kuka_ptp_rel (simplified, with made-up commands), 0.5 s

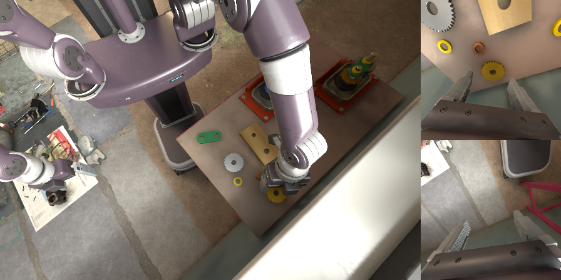R joints 38 11 39 114 0 16 -38, 284 -362 861, 0 0 -100, 0 100 0, 94. L joints 4 40 23 74 12 31 -34, 582 200 878, 23 -9 -97, 36 93 0, 75. Torso joints 681. Base. Camera 567 42 1453, -34 7 -94, 42 91 -8

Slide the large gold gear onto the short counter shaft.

L: PTP_REL {A1 -0.10, A2 2.69, A3 -0.85, A4 -2.78, A5 0.02, A6 0.38, A7 0.77}
